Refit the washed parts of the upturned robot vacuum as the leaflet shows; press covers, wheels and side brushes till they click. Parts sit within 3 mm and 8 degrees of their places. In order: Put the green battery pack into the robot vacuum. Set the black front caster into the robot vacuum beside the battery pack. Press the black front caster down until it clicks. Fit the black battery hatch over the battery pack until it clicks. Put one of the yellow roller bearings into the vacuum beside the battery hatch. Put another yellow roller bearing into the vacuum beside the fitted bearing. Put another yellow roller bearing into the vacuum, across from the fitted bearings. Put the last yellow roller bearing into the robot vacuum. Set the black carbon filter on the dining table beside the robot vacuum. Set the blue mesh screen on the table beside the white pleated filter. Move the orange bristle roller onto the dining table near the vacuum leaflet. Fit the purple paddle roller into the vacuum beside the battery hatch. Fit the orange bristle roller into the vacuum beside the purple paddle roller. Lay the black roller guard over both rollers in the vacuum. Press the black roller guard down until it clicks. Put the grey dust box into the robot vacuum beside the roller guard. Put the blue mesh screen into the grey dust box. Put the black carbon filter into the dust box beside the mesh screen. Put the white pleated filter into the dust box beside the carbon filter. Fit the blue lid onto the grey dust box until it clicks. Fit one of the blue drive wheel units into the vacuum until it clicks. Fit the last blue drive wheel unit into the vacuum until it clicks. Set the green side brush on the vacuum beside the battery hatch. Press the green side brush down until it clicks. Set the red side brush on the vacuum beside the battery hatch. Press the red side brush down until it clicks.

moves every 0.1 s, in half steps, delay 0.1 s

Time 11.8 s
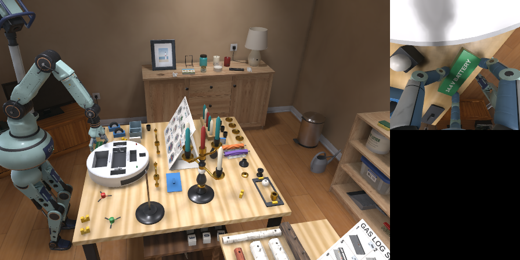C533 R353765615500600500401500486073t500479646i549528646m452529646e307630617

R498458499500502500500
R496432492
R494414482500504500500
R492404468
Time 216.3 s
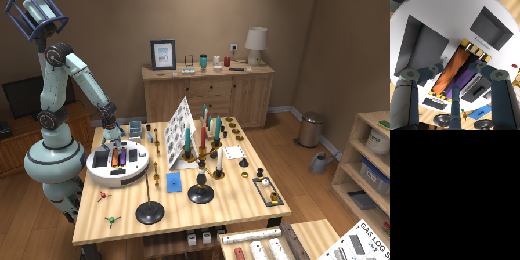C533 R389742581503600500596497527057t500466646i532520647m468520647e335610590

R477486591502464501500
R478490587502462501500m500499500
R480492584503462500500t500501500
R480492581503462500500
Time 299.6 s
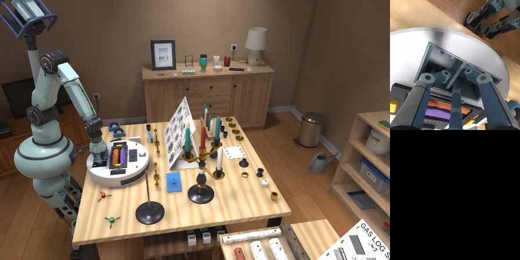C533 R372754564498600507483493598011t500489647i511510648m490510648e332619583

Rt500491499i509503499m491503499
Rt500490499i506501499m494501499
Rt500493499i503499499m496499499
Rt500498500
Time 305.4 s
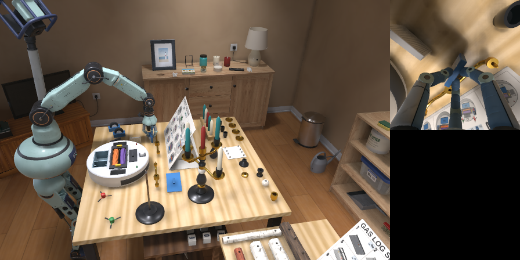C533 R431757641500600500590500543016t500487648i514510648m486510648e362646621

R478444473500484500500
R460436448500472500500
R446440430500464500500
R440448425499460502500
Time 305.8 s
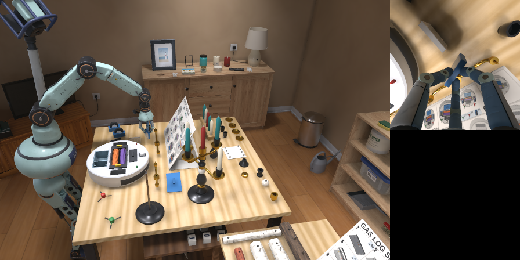C533 R424745632501600500581499559016t500487648i514510648m486510648e353634615

R438454421499456502500
R439458419500452503500
R436462417499450504500
R436468414498450503500
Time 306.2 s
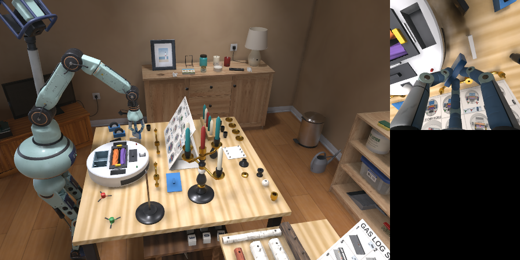C533 R410736614500600500556500583016t500487648i514510648m486510648e340622607

R437476412499448502500
R437484412499448502500
R435492411499450502500
R436498409499452502500
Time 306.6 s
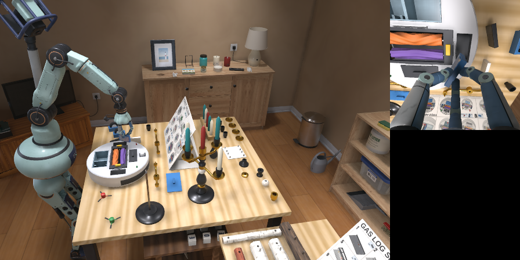C533 R396732595500600500521500598016t500487648i514510648m486510648e329615600

R436502409499456502500
R435504408497458500500
R435508411497464500500
R437512415499470502500
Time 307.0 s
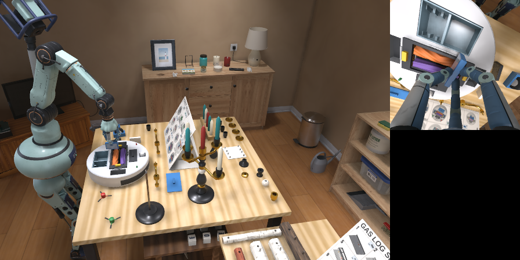C533 R382733575501600499490501599016t500487648i514510648m486510648e321612594

R446516427499482502500
R457518441
R471516462
R486514479
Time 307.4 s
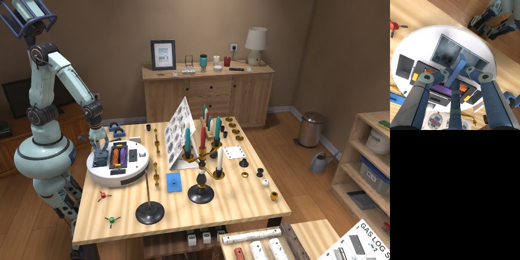C533 R373737562501600499482501598016t500487648i514510648m486510648e319612590

R493510492
hold
hold
R501500498
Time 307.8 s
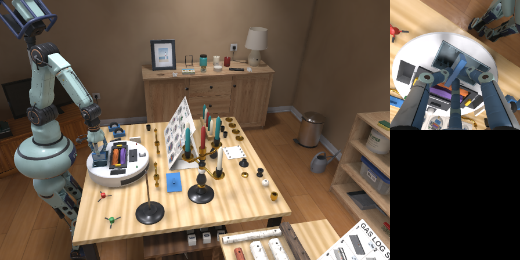C533 R372738561500600498482502598016t500487648i514510648m486510648e319612590

hold
hold
hold
R500508503498500499500
R502514504
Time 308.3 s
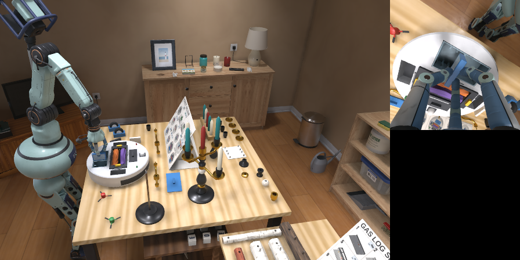C533 R372738561500600498482502598016t500487648i514510648m486510648e320612590

R503516502
R500512500
R500510500
R500508500
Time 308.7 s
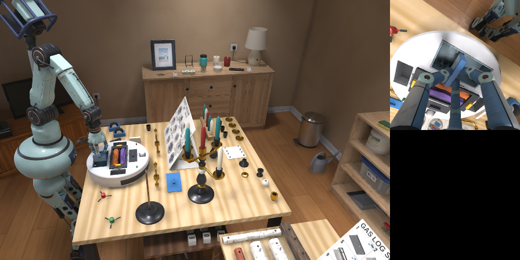C533 R372741562501600498482503598016t500487648i514510648m486510648e322613589

hold
hold
hold
R500510500
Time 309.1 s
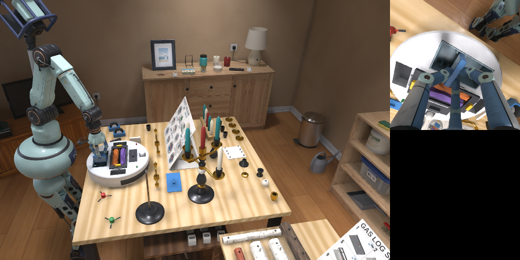C533 R372742562501600498482503598016t500487648i514510648m486510648e322613589

R500520500
R500526500
R500526500
R500522500
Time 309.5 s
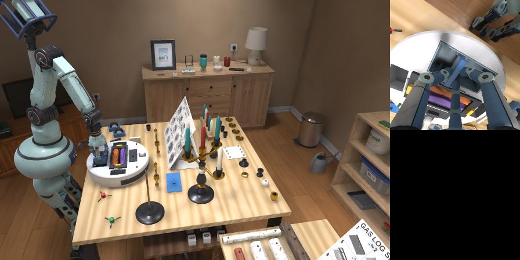C533 R372747562501600498482502598016t500487648i514510648m486510648e326615587

R500516500
hold
R500502500
hold
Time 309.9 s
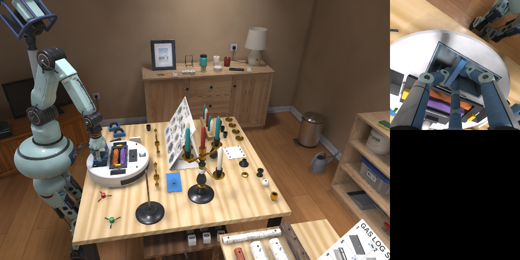C533 R372749562501600498482503598016t500487648i514510648m486510648e327616586

hold
Rt500494499i505503500m495503500
Ri505503499m495503499
hold
Rt500494499i506503500m494503500
Ri503501500m497501500
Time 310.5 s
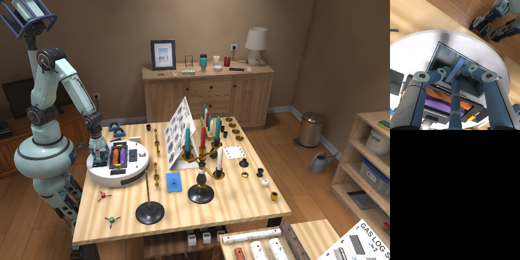C533 R372749562501600498482503598028t500480647i519513647m481513647e327616586

Rt500499500i502500500m498500500
Rt500502500
Rt500503500
hold
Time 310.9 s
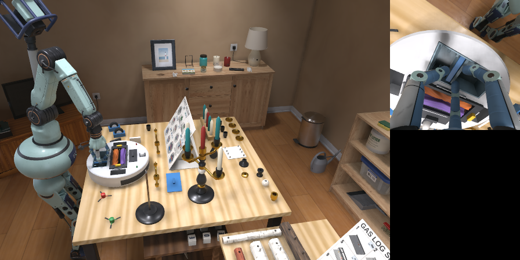C533 R372749562501600498482503598030t500480647i521513647m479513647e327616586

hold
R500484510t500493500i502501500m497501500
R501466521499502502500
R503464541499522502500
R506472558500546500500m499500500
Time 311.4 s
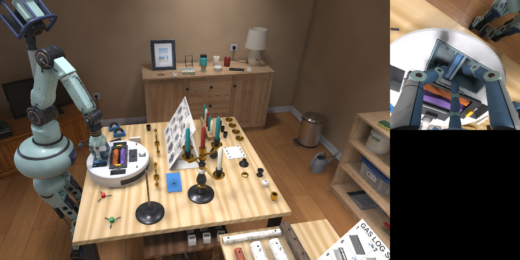C533 R373745565500600497485503599036t500475647i522514647m477514647e323613590

R506482561500558500500t500499500i501500500
R506490558500562500500
R505494552503562500500
R503496548503564500500
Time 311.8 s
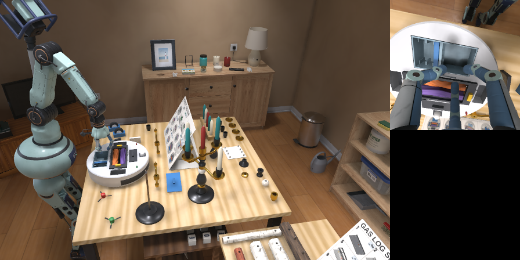C533 R374741578499600497528503596038t500473647i523514647m476513647e320612595

R504498547500564500500
R504500547500562500500
R504500544501562498500
R502500542501562498500
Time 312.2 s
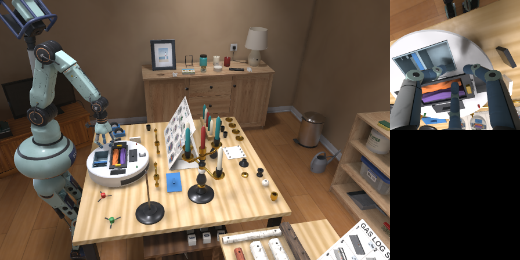C533 R374741588498600498569503573038t500473647i523514647m476513647e320612598

R502500542501562498500
R504500544501562498500
R505500542501564498500
R503500541501562498500
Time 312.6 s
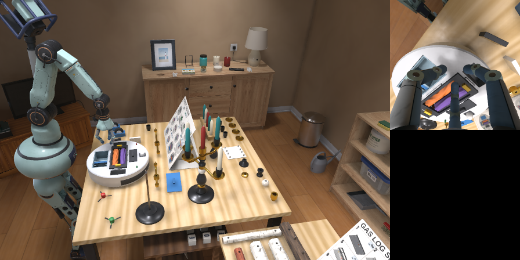C533 R375741598499600499594501533038t500473647i523514647m476513647e320612601

R503502541502562501500
R504502544500562500500
R504502544501562498500
R503504545501562498500
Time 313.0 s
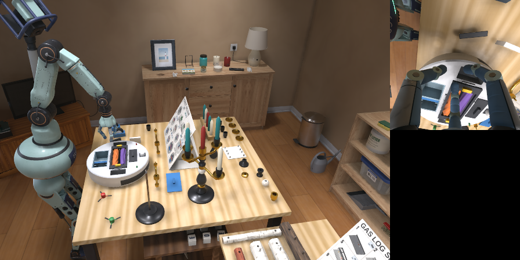C533 R376741607499600500599501487038t500473647i523514647m476513647e321612604

R504508547500562500500
R504512547500562500500
R504518549500562500500
R503524548500560497500
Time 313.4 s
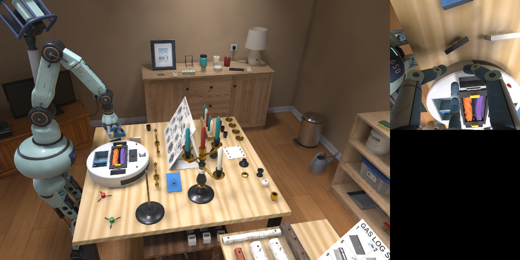C533 R377743617499600500582500443038t500473647i523514647m476513647e324614608

R502532537500552497500
R501536524500542500500
R503530512502524501500
R501522506
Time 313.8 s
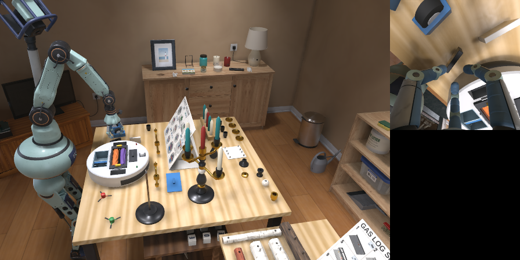C533 R377750625500600500557500418038t500473647i523514647m476513647e330617612

R499512502501502498500
R498504499
hold
hold
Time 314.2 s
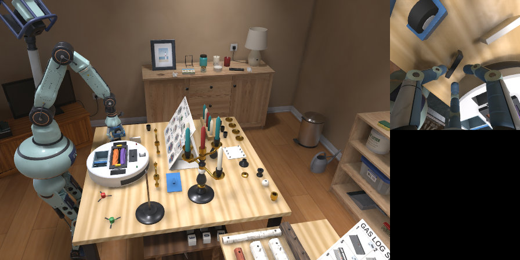C533 R377752625500600500556500417038t500473647i523514647m476513647e331617612

hold
R500520500
R500536500499498502500
R500536500
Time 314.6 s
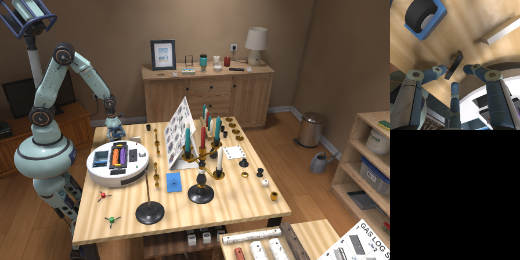C533 R377756625500600500556500417038t500473647i523514647m476513647e334619613

R500526500
R497514500
hold
hold
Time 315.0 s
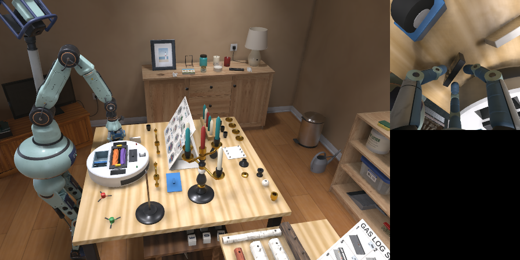C533 R377760625500600500556500417038t500473647i523514647m476513647e337621614

hold
Rt500506502i495497501m505497501
hold
Rt500506502i495497501m505497501
Rt500509499i493496499m507496499
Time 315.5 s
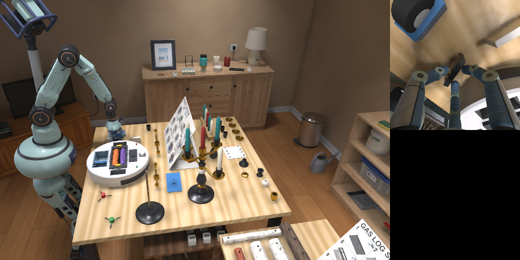C533 R377760625500600500556500417028t500479649i519511648m481511648e337621614

Rt500511498
hold
Rt500511497i496497499m504497499
Rt500513496i494494498m506495498
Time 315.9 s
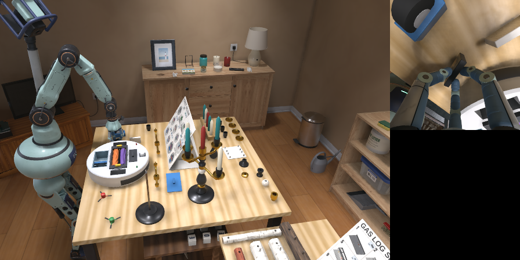C533 R377760625500600500556500417019t500486648i515511648m484510648e337621614

Rt500514494i493492497m507493497
Rt500517492i493490496m507491496
Rt500517490i493488495m507488495
Rt500518490i494487495m506487495
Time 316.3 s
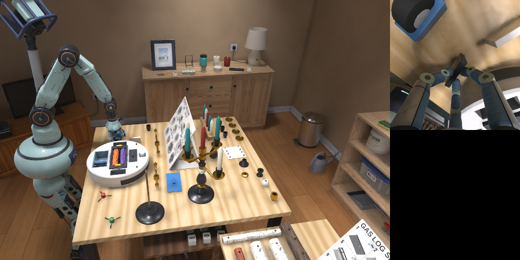C533 R377760625500600500556500417016t500488648i515511648m486511648e337621614

R500498500
R500482500
R500460500500502500500
R500434500500506500500
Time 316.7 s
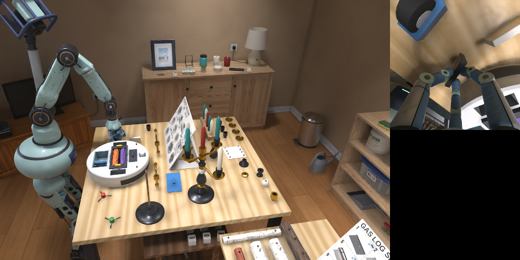C533 R377755625500600500556500417016t500488648i515511648m486511648e334619613

R501414496500510500500
R500412477500512500500
R497422452500514500500
R496446428499514502500
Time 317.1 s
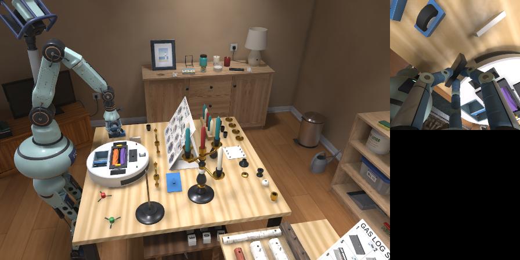C533 R377737620500600500549500413016t500488648i515511648m486511648e319611607

R495468409499516502500
R494486401499516502500
R493496398499518502500
R495500397497518500500
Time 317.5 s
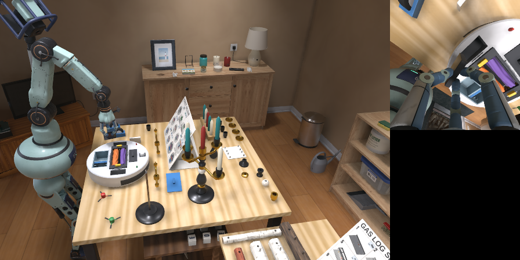C533 R376732599500600501537501407016t500488648i515511648m486511648e314610601

R493502395497516500500
R493502395497516500500
R495502397497516500500
R495506399497514500500
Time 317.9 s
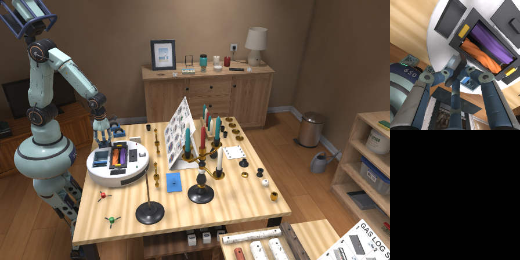C533 R374732576500600500526500403016t500488648i515511648m486511648e315610596

R495510402497512500500
R494516417497510500500
R497520436498506499500
R497520462
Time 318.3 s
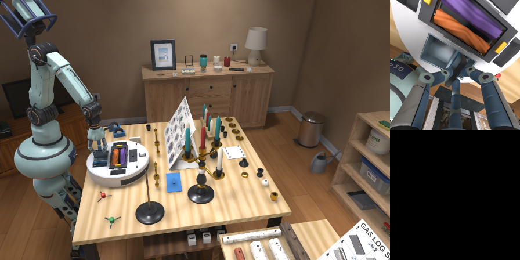C533 R373735559500600500519500402016t500488648i515511648m486511648e319612589

R499518482
R499512494499500502500
hold
hold
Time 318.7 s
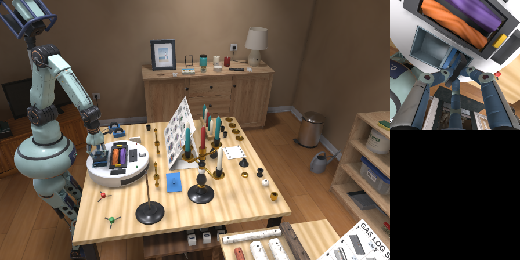C533 R373738556499600500518500402016t500488648i515511648m486511648e321613587

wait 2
R500506497498502499500
R500512497496504499500
R498512499
R498508499
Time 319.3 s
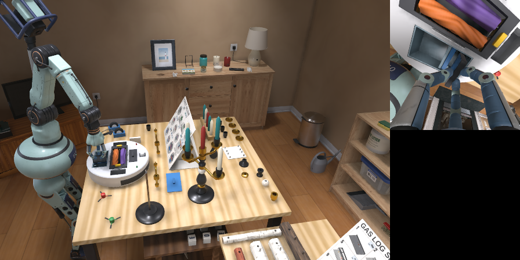C533 R373739556500600498517498401016t500488648i515511648m486511648e322614587

R498508499
R498510499
R500510500
R500508500
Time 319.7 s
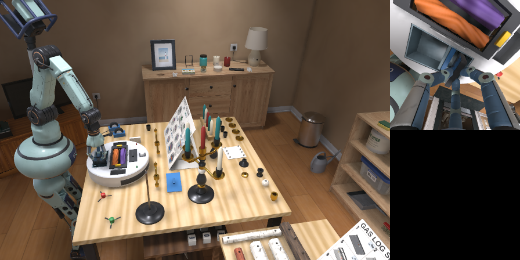C533 R373741555500600498517498401016t500488648i515511648m486511648e323614586

hold
hold
hold
R500510500
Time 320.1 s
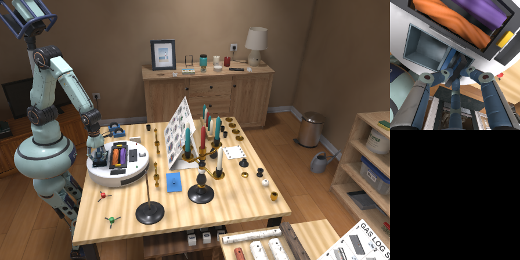C533 R373742556500600498517498401016t500488648i515511648m486511648e324614586

R500522500
R500528500
R500526500
R500522500
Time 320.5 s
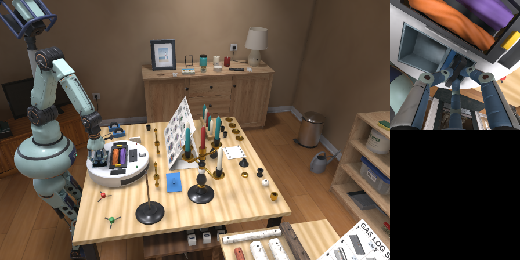C533 R373748555500600498517498401016t500488648i515511648m486511648e327616584

R500518500
R500510500
hold
R500500500
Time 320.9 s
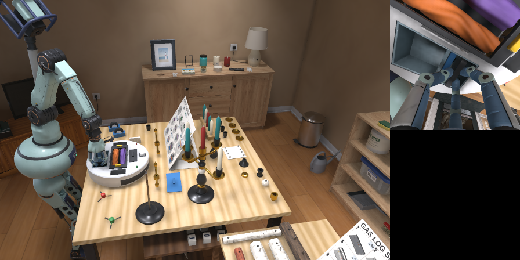C533 R373750555500600498517498401016t500488648i515510648m486511648e329617583

hold
Rt500501498i506503500m494503500
Rt500494499i505503499m495503499
hold
Rt500494499i506502500m494502500
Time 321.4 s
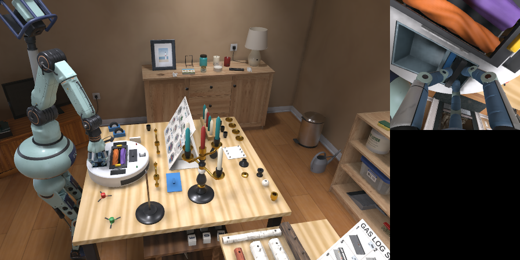C533 R373750555500600498517498401025t500483647i519513647m482513647e329617583

Rt500495500i503501500m497501500
Rt500499500i502500500m498499500
Rt500502500i500499500
hold
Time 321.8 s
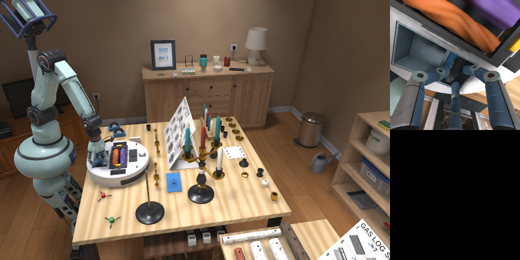C533 R373750555500600498517498401031t500481647i522514647m478513647e329617583

hold
Rt500501500
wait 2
R502482507t500490500i502500500m498500500
R508464519
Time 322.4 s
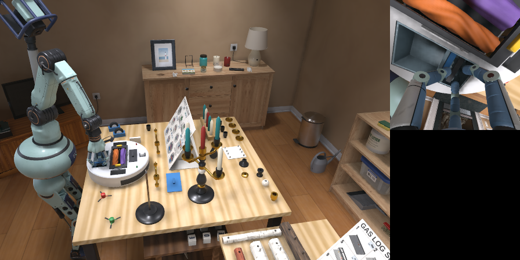C533 R373749556500600498517498401031t500481647i522513647m478513647e328617584

R521460547t500492500
R534466573
R542478586
R544490593
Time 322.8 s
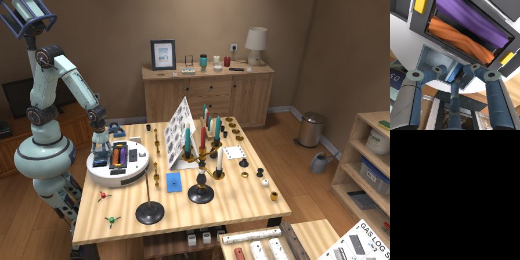C533 R379741570500600497517497401038t500473647i523513647m476513647e325614592

R544498593503502500500
R543500595
R544500596
R544500596
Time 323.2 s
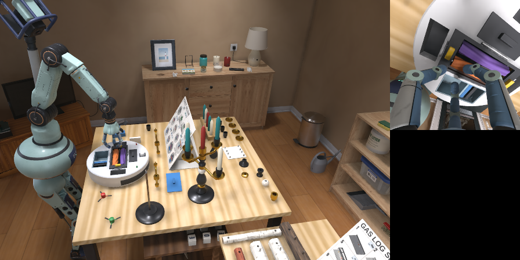C533 R389741591500600498516498401038t500473647i523513647m476513647e329616598

R546502594
R544502593
R544504593
R546506594
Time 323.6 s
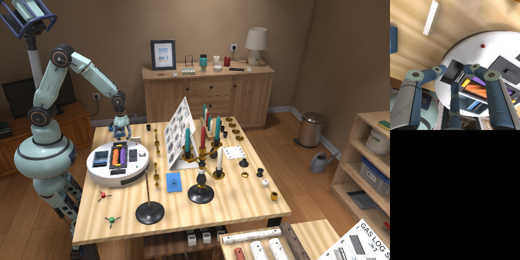C533 R398741611500600498516498401038t500473647i523513647m476513647e335619606

R542516592503500500500
R539528584
R529540563
R519546540
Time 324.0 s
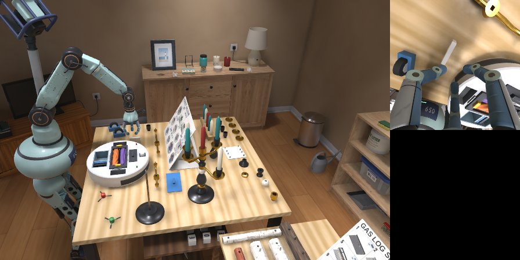C533 R406746629499600499516499401038t500473647i523513647m476513647e344626614

R510538520
R505524507
R500512500
R498506499501500498500
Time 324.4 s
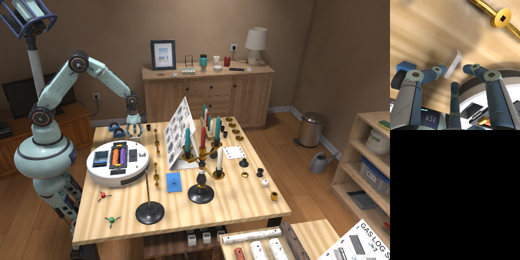C533 R408752632500600499516499401038t500473647i523513647m476513647e348629616

hold
hold
hold
R499516502502498501500
R495532503
